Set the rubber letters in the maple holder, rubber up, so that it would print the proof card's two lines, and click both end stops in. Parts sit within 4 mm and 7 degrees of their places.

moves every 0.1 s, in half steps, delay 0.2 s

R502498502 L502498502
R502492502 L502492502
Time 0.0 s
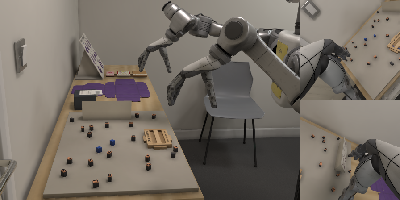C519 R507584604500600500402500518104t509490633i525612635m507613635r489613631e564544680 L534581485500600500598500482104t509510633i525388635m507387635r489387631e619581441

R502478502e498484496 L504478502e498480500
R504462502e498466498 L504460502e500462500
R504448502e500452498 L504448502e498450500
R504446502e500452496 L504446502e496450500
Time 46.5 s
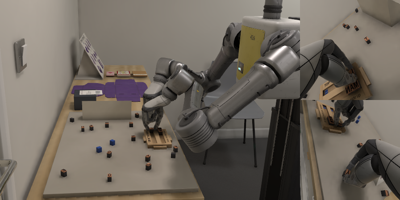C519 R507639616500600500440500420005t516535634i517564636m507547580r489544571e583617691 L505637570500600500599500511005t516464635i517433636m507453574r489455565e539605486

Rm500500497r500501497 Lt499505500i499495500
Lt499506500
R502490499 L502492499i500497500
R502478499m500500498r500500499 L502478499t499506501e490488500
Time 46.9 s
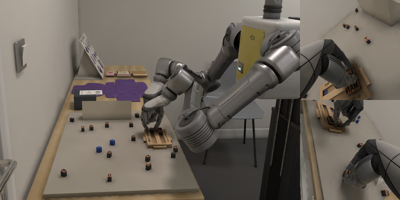C519 R507639616500600500440500420004t516535634i517564636m507548575r489544566e583617691 L505637570500600500599500511009t516465634i516428635m507453574r489455565e539604486

R502462490500490500500 L504468491502502500500i500501500e492484490
R503448478500476500500 L510466476506502501500i500504500e502488467
R506452460500456500500 L519476447514506501500t500499500i500504500m500500502r500501503
R508472444500436500500e416466498 L528490414522510501500t500497500i500503500r500501504
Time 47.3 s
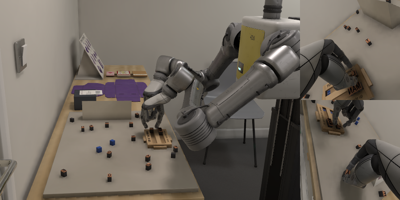C519 R507633614500600500446500416004t516535634i517564636m507548574r489544565e577614693 L505632568500600501600500510014t515471635i516428635m507453574r489455565e538602483

R511488433500422500500e407470483 L536498387531512501500i500502500m500499504r500501504
R510494428500416500500e401474469 L541500376533514500500m500500502r500500503
R510496428500414500500e398476456 L544500373535514500500m499500502
R510498428499412498500e395478441 L542500372535514498500m499500502
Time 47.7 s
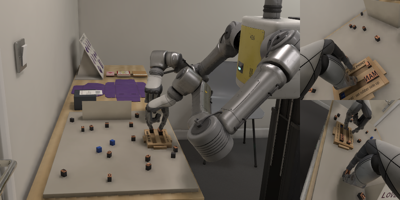C519 R509629604499600500486500401004t516535634i517564636m507548574r489544565e560608690 L511631552500598518600500503010t515468635i517431636m507453577r490456570e556601454

R512498429499412498500e397482427 L542504374533514498500m500500502
R510498428498414500500 L538508380533514498500m500500502
R510498428500414500500 L533512401529512499500
R510498428500414500500 L524514428521508499500
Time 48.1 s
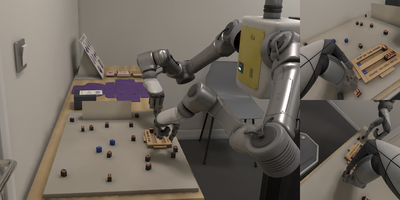C519 R511629589500600500546500411004t516535634i517564636m507548574r489544565e539604677 L520631527503592540600500492010t515468635i517431636m507453579r489456571e589585424

R510498428500414498500e407454401 L512514460511504499500
R509498430500416498500e404424406 L504506484
R508498434500416500500e406402407
R510498436498420500500e417400401
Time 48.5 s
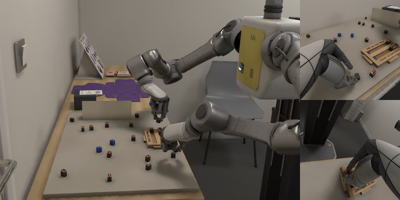C519 R512629574500600500589500454004t516535634i517564636m507548574r489544565e520594657 L524633515506586551599500487010t515468635i517431636m507453580r489456571e601575418

R509498449498434500500e439414413
R507502465500454502500e465446434
R504506483500474502500e485478459
R503510495
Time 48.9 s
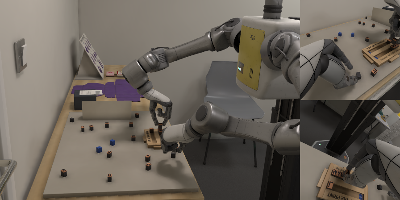C519 R514629561500600500600500508004t516535634i517564636m507548574r489544565e507577639 L524633514506586551599500487010t515468635i517431636m507453580r489456571e601575418

R502508500
R501504502
hold
L502500500
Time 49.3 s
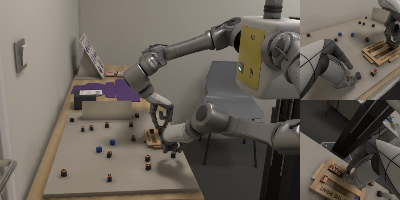C519 R514631560500600500599500512004t516535634i517564636m507548574r489544565e507577637 L524633514506586551599500487010t515468635i517431636m507453580r489456571e601575418

hold
hold
hold
R503500505 L502498507
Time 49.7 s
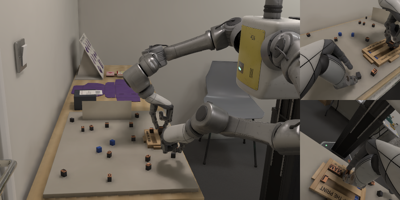C519 R514631560500600500599500512004t516535634i517564636m507548574r489544565e507577637 L524634514506586551599500487010t515468635i517431636m507453580r489456571e601575418

R502500507
hold
hold
L501500502
hold
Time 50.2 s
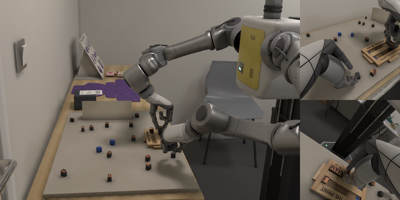C519 R514631561500600500599500512004t516535634i517564636m507548574r489544565e507578638 L524634515506586551599500487010t515468635i517431636m507453580r489456571e601576418

R502502500 L501504515500502500500t500501500i500498500
R504510501500504500500 L501510531500504500500
R505514503 L501522529
R503514505 L500530516500502500500
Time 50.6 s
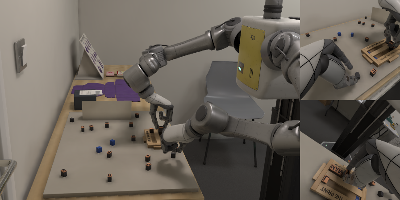C519 R514632561500600500599500511004t516535634i517564636m507548574r489544565e508578638 L524635518507586551599500486011t515469635i517430636m507453580r489456571e599579419

R503512505 L503524505
R503512503 L502510500t500500499
R501510502
R501508504 L501498502
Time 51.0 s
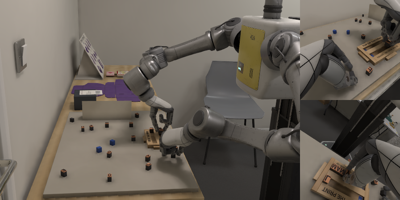C519 R515635561500600500599500510004t516535634i517564636m507548574r489544565e508580638 L524640519508586551599500485012t515469635i517429636m507453580r489456571e599583421

R501506504
hold
hold
Rt502505499i501495498 Li500501500
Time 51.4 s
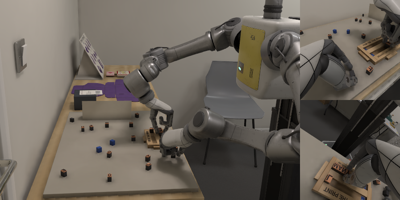C519 R514637562500600500599500510004t516535634i517564636m507548574r489544565e509581639 L523640519508586551599500485012t515469634i517429636m507453580r489456571e599583421

Rt501502499i500498499 Lt501497500i500504500
Rt500499500i500501500 Lt501496500i500505500
Li500505500
R501500502i500501500 Lt500497501i500505500
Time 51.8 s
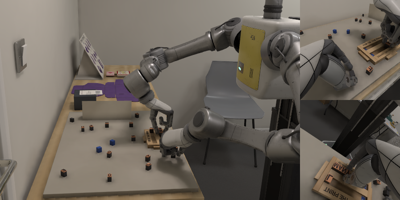C519 R514637562500600500599500510005t516535634i517564636m507548574r489544565e509581639 L523640519508586551599500485009t516467634i517432636m507453580r489456571e599583421

Rt500499500i500501500 Lt500497501i500506500
Rt500498500i500502500 Lt500499499i500502499
Rt499496500i499505500 Lt500496498i501504498m500500498r500500498
Rt500497500i499505500 Lt500496498m500500496r500500497
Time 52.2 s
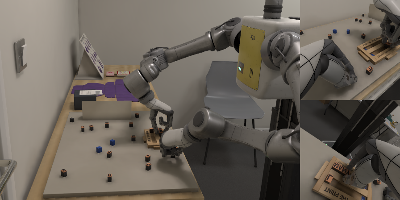C519 R514637562500600500599500510007t516533635i517565636m507548574r489544565e509581639 L524640519508586551599500485005t516466635i517436636m507453580r489456571e599583421

Rt500499500i499505500 Lt501493499i501506499r500500497
R502498500t500501500i499504500 Lm500500497r500500497
R502490500 L501488502
R501476502i500501501 L501474502t501495499m500500498r500499498
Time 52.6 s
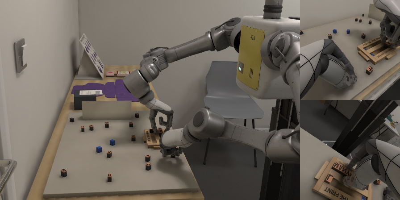C519 R514637562500600500599500510012t515531635i516570636m507548574r489544565e509581639 L523640519508586551599500485004t516465634i517437636m507453576r490456567e599583421

R493468504498506500500t500501500i500499500m500500502r500499502 L500458508e481474493
R480470507496514499500i500498500m500499504r500499504 L498446516500498500500e474476496
R450482512494528500500i500497499r500499504 L494454542500492500500e462514513
R418492517490544500500m499499503r500500503 L488472571500486500500
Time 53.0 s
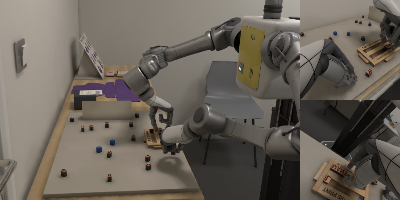C519 R513633562500600499600500507012t515532635i516571636m507547575r489544567e508578640 L523634520508586551599500485004t516465635i517437636m507453574r489455565e597579420

R395498523487556501500m499500502r500500502 L482488597500482500500
R385500525487562503500m500500502 L478496612500480500500
R381498524486564507500m500501502e509496537 L478498614500478500500e417610611
R379498523487566509500e508496533 L481498609500478500500e419594618
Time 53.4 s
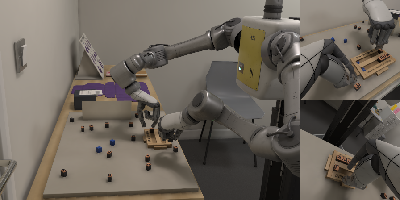C519 R493631565498600492595499470010t515532635i516569635m507546579r489543571e509578649 L519629538502586552600500497004t516465635i517437636m507453574r489455565e584597432

R381498524487566509500e508498527 L487500587500482502500e440568600
R383500522489566512500 L491506562500488502500
R384498520490566514500 L496510532
R382498518492566515500 L501514511
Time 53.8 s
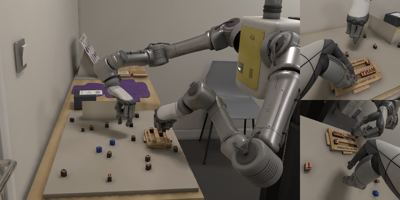C519 R470631569490599487576499435010t515532635i516569635m507547580r489543571e511577654 L515629555495586551600500509004t516465635i517437636m507453574r489455565e571613453

R384502519492564515500 L502510500
R391506516494560515500
R414510514497548514500
R442512508498534510500
